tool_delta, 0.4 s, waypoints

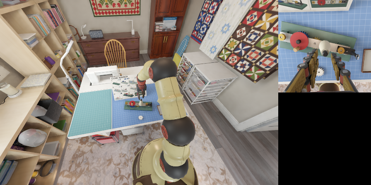R 23 796 600, 1 100 0, 98 -1 20, 32. Camera 988, 0 77 64, 100 0 0

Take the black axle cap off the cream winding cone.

R497501536500499508500
